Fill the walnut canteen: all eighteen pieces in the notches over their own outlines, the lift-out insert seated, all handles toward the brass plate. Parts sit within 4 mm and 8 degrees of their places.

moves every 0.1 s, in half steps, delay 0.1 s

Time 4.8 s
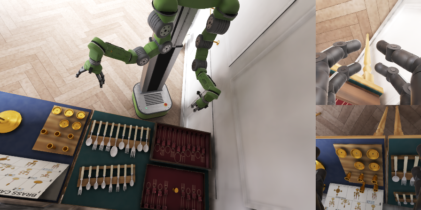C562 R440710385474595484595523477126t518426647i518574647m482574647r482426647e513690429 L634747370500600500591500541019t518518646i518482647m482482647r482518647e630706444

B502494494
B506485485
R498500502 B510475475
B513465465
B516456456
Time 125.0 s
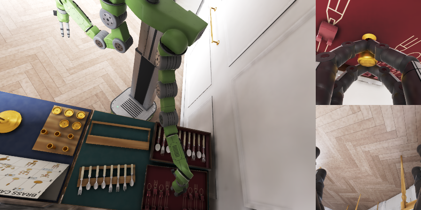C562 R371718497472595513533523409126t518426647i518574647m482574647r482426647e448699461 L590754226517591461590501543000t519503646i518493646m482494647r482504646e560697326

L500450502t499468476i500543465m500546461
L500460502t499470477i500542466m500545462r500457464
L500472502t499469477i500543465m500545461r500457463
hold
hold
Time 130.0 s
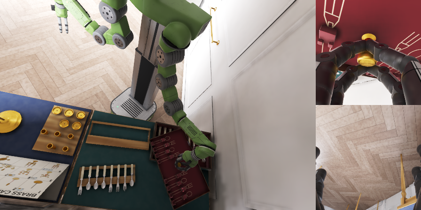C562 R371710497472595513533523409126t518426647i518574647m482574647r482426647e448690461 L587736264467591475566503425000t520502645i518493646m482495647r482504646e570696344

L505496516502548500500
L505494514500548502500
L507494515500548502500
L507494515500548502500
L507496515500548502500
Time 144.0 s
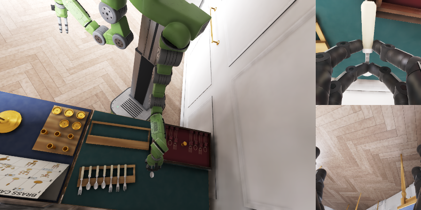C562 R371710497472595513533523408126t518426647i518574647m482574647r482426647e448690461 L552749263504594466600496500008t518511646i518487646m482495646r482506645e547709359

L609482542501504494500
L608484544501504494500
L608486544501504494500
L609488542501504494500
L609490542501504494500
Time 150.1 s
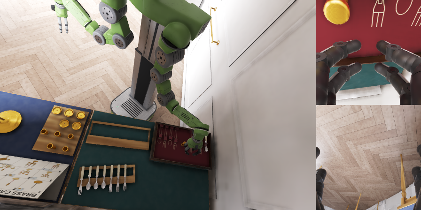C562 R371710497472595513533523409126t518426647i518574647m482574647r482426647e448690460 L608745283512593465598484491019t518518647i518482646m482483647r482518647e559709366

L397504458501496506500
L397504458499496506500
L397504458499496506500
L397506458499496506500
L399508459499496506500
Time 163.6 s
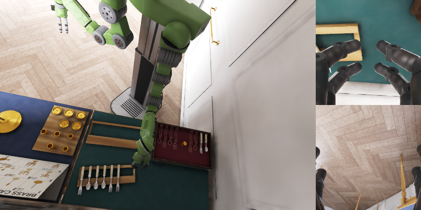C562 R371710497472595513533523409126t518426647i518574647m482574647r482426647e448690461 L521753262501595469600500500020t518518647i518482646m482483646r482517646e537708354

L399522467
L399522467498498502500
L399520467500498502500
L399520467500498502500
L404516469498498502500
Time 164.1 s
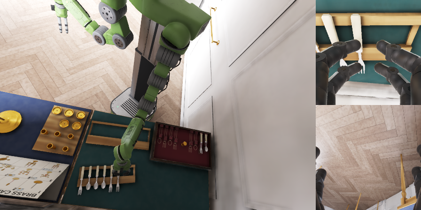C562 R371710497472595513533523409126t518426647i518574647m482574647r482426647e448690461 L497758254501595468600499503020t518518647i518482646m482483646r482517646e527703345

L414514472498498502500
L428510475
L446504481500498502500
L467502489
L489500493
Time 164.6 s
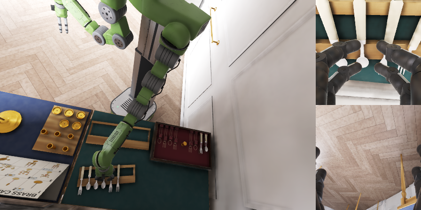C562 R371710497472595513533523409126t518426647i518574647m482574647r482426647e448690461 L475762246502595468600500505020t518518647i518482646m482483646r482517646e512688331

hold
L504496500
hold
hold
L504514500498500500500
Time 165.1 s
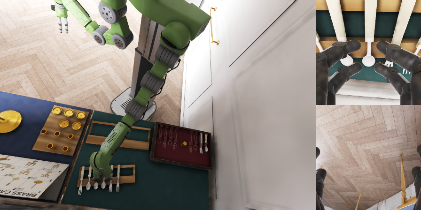C562 R371710497472595513533523408126t518426647i518574647m482574647r482426647e448690461 L474762246501595468600500505020t518518647i518482646m482483646r482517646e512688331

L504528500e497486494
L504530502
L502518500
L504512502
hold
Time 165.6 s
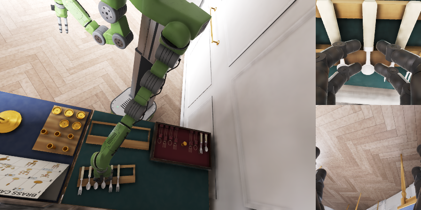C562 R371710497472595513533523408126t518426647i518574647m482574647r482426647e448689461 L474768246502594467600500505020t518518647i518482646m482483646r482517646e511685330

hold
hold
hold
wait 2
L504498502
hold
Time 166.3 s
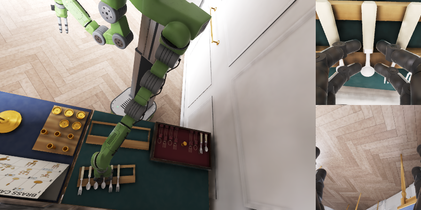C562 R371710497472595513533523409126t518426647i518574647m482574647r482426647e448689460 L474768246502594467600500505020t518518647i518482646m482483646r482517646e511686330

hold
hold
Lt500495500i500504500m500504500r500496500
hold
Lt500495500i500504500m500505500
Lt500495500i500504500m500505500r500496500
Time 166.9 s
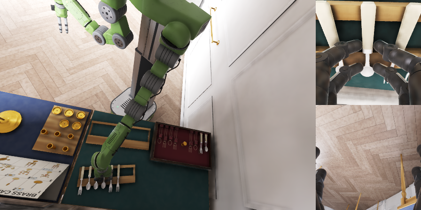C562 R371710497472595513533523409126t518426647i518574647m482574647r482426647e448689460 L474768246502594467600500505012t518513647i518485646m482486646r482514646e511686330

Lt500495500i500504500m500505500r500496500
Lt500501500i500499500m500505500r500496500
Lt500501499m500505500r500496500
Li500500499m500505500r500496500
Lr500496500
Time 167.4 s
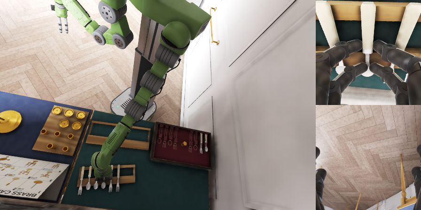C562 R371710497472595513533523408126t518426647i518574647m482574647r482426647e448689460 L474768246502594467600500505012t518513646i518484647m482493647r482509646e511686330

Lr500496500
Lt500496499i500506498m500506497r500495498
Lt500491497i500513496m500512494r500489495
Lt500488495i500517493m500517491r500484491
Lr500485492
L502492500m500516492r500485492
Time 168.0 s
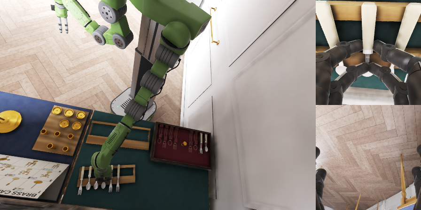C562 R371710497472595513533523408126t518426647i518574647m482574647r482426647e448689461 L474768246502594467600500505008t518511646i518487646m482495646r482506646e511686330

L502482500
L512472505
L531464511
L556462519
L580460523500502500500
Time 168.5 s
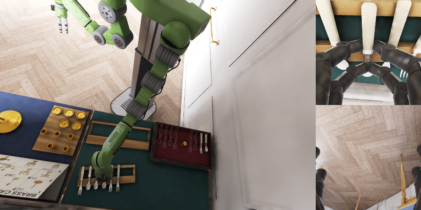C562 R371710497472595513533523409126t518426647i518574647m482574647r482426647e448689460 L477763247501594467600500505008t518511646i518487646m482495646r482506646e514690333

L598466529
L608468532500502500500
L611474534502504500500
L611476534
L611478534500502498500
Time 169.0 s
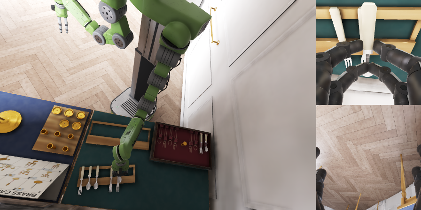C562 R371710497472595513533523408126t518426647i518574647m482574647r482426647e448689460 L503754255499594467600501502008t518511646i518487646m482495646r482506646e532704349

L611478534500504498500
L611480534
L613482534502504498500
L613484534
L613484534500504498500
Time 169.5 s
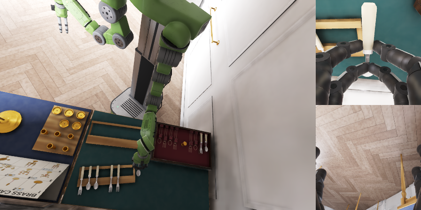C562 R371710497472595513533523408126t518426647i518574647m482574647r482426647e448689460 L532749265499594467600501499008t518511646i518487646m482495646r482506646e542708361

L613484534
L613486536500504500500
L613488536502504500500
L613490538502504498500
L611490538500504498500
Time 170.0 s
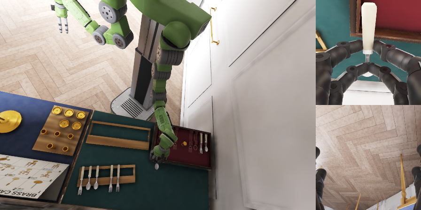C562 R371710497472595513533523408126t518426647i518574647m482574647r482426647e448689460 L560745274497594467600501495008t518511646i518487646m482495646r482506646e549709368

L611490538
L613492538500502498500
L613494538502504498500
L611496538
L611496540500504500500
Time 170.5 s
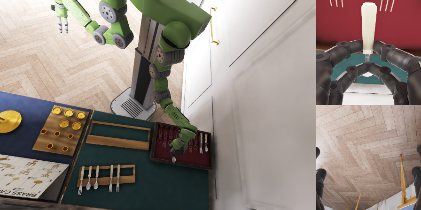C562 R371710497472595513533523408126t518426647i518574647m482574647r482426647e448689460 L588743285496594467600501491008t518511646i518487646m482495646r482506646e556708369

L611498540
L609502542500502498500
L608506544502502498500
L606510546502504498500
L598516545
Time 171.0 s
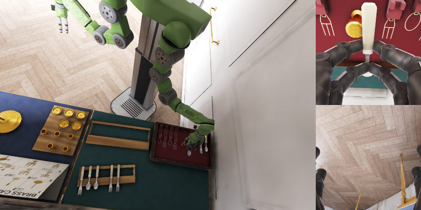C562 R371710497472595513533523408126t518426647i518574647m482574647r482426647e448689460 L617743296495594467599501488008t518511646i518487646m482495646r482506646e567705367

L582526544500502498500
L561532538
L535534531500502498500
L516526520
L503514510
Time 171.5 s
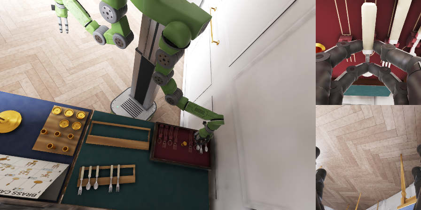C562 R371710497472595513533523408126t518426647i518574647m482574647r482426647e448689460 L633750305494594467599501486008t518511646i518487646m482495646r482506646e573704368

hold
hold
hold
hold
hold
L498500500
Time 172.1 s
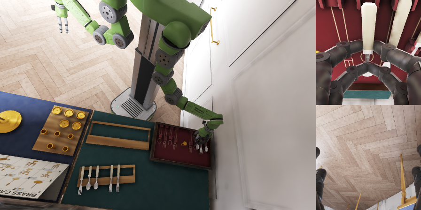C562 R371710497472595513533523409126t518426647i518574647m482574647r482426647e448689460 L633752307495594467599500486008t518511646i518487646m482495646r482506646e573705369

hold
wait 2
L500506502
L500512502498500500500
L500518502
L500520502
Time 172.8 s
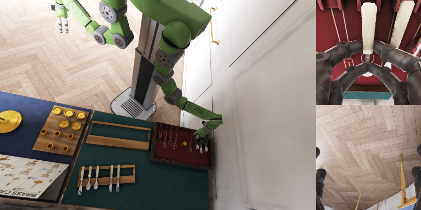C562 R371710497472595513533523408126t518426647i518574647m482574647r482426647e448689460 L633754307495594466599500486008t518511646i518487646m482495646r482506646e572706369

L500514500
hold
hold
hold
Lt500494498i500508498m500508497r500492497
Lt500499500i500501500m500501500r500499500
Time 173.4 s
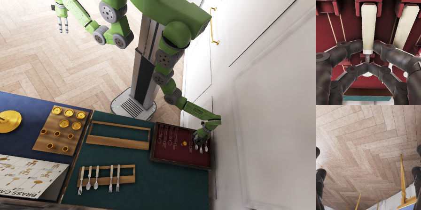C562 R371710497472595513533523408126t518426647i518574647m482574647r482426647e448689460 L633756306495594466599500486008t518511646i518487646m482495646r482506646e572706369

Lt500501500i500499500m500499500r500501500
Lt500502500i500499500m500499500r500502500
Lt500502499i500498499m500498499r500502499
Lt500503499i500498499m500497499r500502499
Lt500505500i500495500m500490500r500508500
Lt500504501r500508501
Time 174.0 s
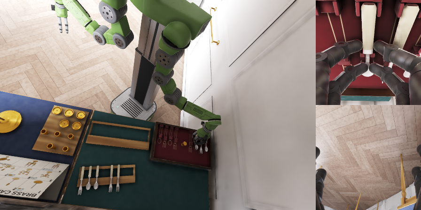C562 R371710497472595513533523408126t518426647i518574647m482574647r482426647e448689460 L633756307495594466599500486015t518515646i518484646m482492646r482509646e572706369

Lt500502501i500498501m500492501r500507501
Li500501500
L500492502i500502500m500498500r500502500
L500480502
L488468497
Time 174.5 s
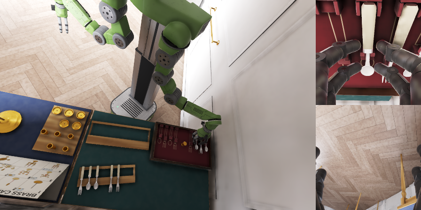C562 R371710497472595513533523409126t518426647i518574647m482574647r482426647e448689460 L633754307495594466599500486019t518518647i518482646m482482647r482517647e572706369

L471460487500498502500
L446460477
L425458469500498500500
L409462462500498500500
L399470459500496500500
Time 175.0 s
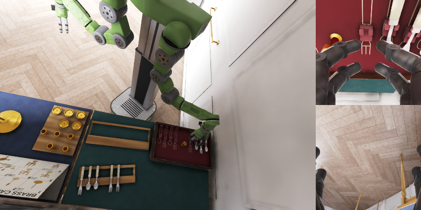C562 R371710497472595513533523409126t518426647i518574647m482574647r482426647e448689460 L618744300496594466599500488019t518518647i518483646m482482647r482518647e564706370

L394482456500496502500
L394490456500496502500
L394496456
L394502454500498502500
L394508454500496502500
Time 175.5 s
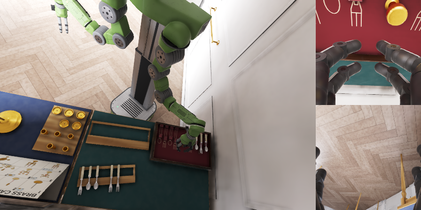C562 R371710497472595513533523409126t518426647i518574647m482574647r482426647e448689460 L593742289497594467600500491019t518518647i518483646m482482647r482518647e556708371

L394512456500496502500
L394516456500496502500
L394518456500496502500
L396518456498496502500
L396522456498496502500
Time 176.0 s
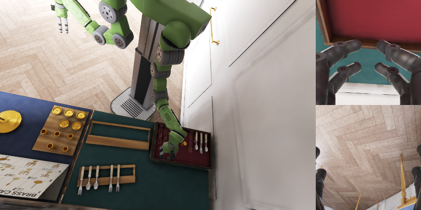C562 R371710497472595513533523409126t518426647i518574647m482574647r482426647e448689460 L562746276499594467600500496019t518518647i518483646m482482647r482518647e548710368

L398524457500496500500
L398524457500496500500
L396526456500496502500
L396526456498496502500
L398526457498496502500
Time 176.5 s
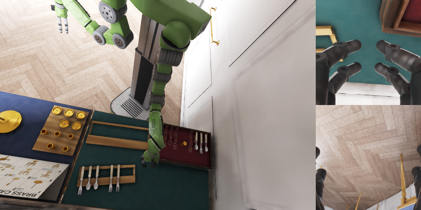C562 R371710497472595513533523409126t518426647i518574647m482574647r482426647e448689460 L538752265500595468600500500019t518518647i518483646m482482647r482518647e544709361

L398526457500496502500
L398526457500496502500
L398526457
L403524459498498502500
L411520462498498502500
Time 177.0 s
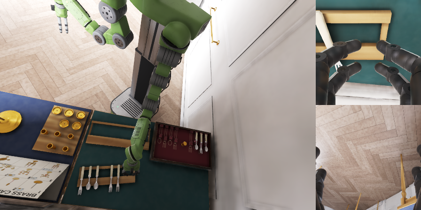C562 R371710497472595513533523409126t518426647i518574647m482574647r482426647e448689460 L508760252501595468600500504019t518518647i518483646m482482647r482518647e531703346

L428514469500498502500
L446508477500498502500
L467504485
L487500493
L498498498
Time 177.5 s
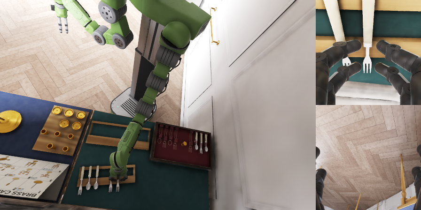C562 R371710497472595513533523409126t518426647i518574647m482574647r482426647e448689460 L495762246501595468600500505019t518518647i518483646m482482647r482518647e524697338

hold
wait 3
L504500500
hold
hold
hold
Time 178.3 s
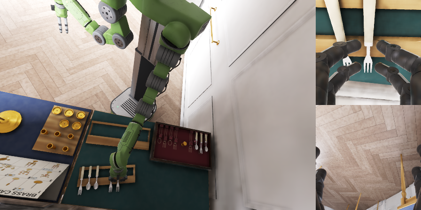C562 R371710497472595513533523409126t518426647i518574647m482574647r482426647e448689460 L496762246501595467600501505019t518518647i518483646m482482647r482518647e525697338

L502512502500498498500
L502526502
L502528500
L502522500
hold
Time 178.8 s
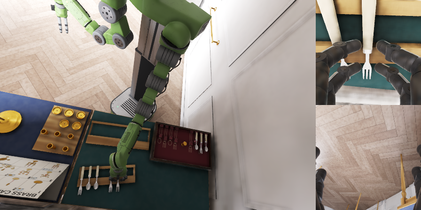C562 R371710497472595513533523409126t518426647i518574647m482574647r482426647e448689460 L496767246502595468600500506019t518518647i518483646m482482647r482518647e524697337

L502504502
hold
hold
Lt500497500i500502500m500503500r500497500
Lt500495500i500504500m500505500r500495500
Lt500495500i500504500m500505500
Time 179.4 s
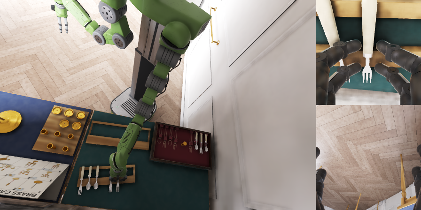C562 R371710497472595513533523408126t518426647i518574647m482574647r482426647e448689460 L496768246502595468600500506017t518516647i518483646m482483647r482517647e524697337

Lt500495500i500504500m500505500r500495500
Lt500495500i500504500m500505500r500495500
Lt500500499i500499500m500505500r500495500
Lm500505500r500495500
Lm500505500r500495500
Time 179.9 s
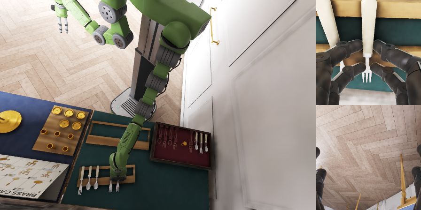C562 R371710497472595513533523408126t518426647i518574647m482574647r482426647e448689460 L496768246502595467600500506011t518512647i518485647m482491647r482509647e524697337

Lt500497500i500504499m500503499r500498499
Lt500493498i500511497m500508496r500492496
Lt500489496i500517494m500513493r500487493
Lt500488495i500517493m500514492r500485492
L502496502t500488495i500517493m500514493
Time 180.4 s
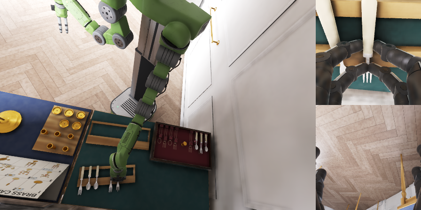C562 R371710497472595513533523409126t518426647i518574647m482574647r482426647e448689460 L496768246502595468600500506008t518511646i518487646m482495645r482506646e524697337

L502488502
L504478502
L521468510
L541464518500502500500
L564462530
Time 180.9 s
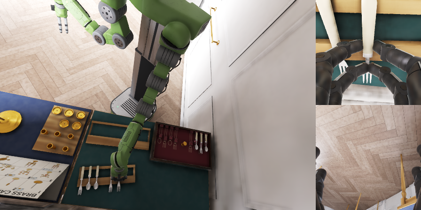C562 R371710497472595513533523409126t518426647i518574647m482574647r482426647e448689460 L498763247502594467600500506008t518511646i518487646m482495645r482506645e525698339

L581458538500502500500
L593460543500504500500
L596462543
L598468545502504500500e540526546
L598470545502504500500e536522545
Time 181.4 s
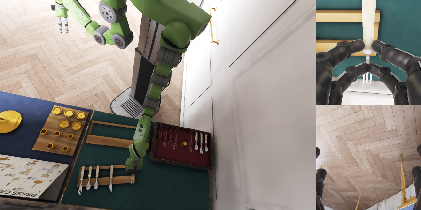C562 R371710497472595513533523408126t518426647i518574647m482574647r482426647e448690461 L522752259500594467600501502008t518511646i518487646m482495645r482506645e538707354

L600474545502504498500e534516543
L602474545500504498500e530510543
L602480547502504498500e528508541
L604482546502504500500e525506536
L604484546502504500500e523504532
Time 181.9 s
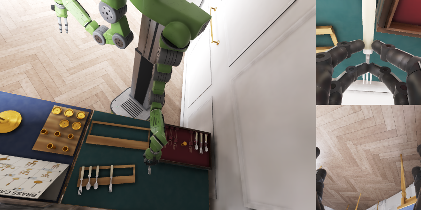C562 R371710497472595513533523408126t518426647i518574647m482574647r482426647e448689460 L545747270499594467600500499008t518511646i518487646m482495645r482506645e544710364

L602486547502504498500e520504528
L604486548500504498500
L604490546500504498500
L604492548502504500500
L604492548502506500500
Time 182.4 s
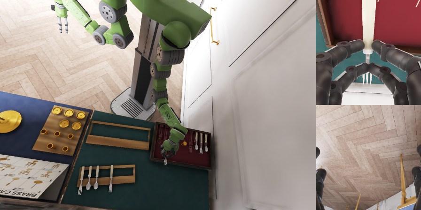C562 R371710497472595513533523408126t518426647i518574647m482574647r482426647e448689460 L574743284497594467600501494008t518511646i518487646m482495645r482506645e550711372

L604496548
L604500546500504498500
L604502546500504498500
L604504548500504498500
L602508547502504498500
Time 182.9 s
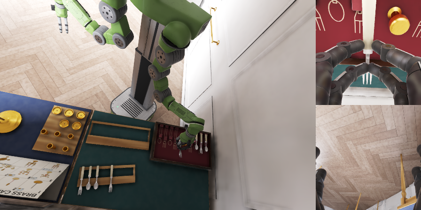C562 R371710497472595513533523408126t518426647i518574647m482574647r482426647e448689460 L600743296496594467599501490008t518511646i518487646m482495645r482506645e556710373

L600514545
L591522542500502498500
L577528535500502500500
L554532525
L531532515500502498500
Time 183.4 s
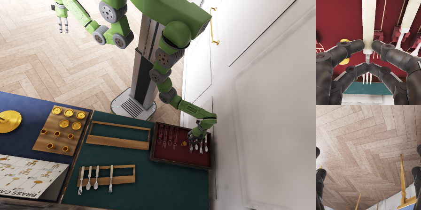C562 R371710497472595513533523408126t518426647i518574647m482574647r482426647e448689460 L621749306494594467599502487008t518511646i518487646m482495645r482506645e565708371

L511522507
hold
hold
hold
hold
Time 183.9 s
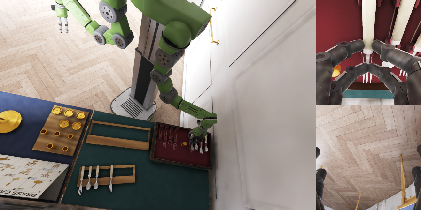C562 R371710497472595513533523408126t518426647i518574647m482574647r482426647e448689460 L623752307495594467599500487008t518511646i518487646m482495645r482506645e565709372

hold
L500500500
hold
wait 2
L498502496510502499500
L497504492518502498500
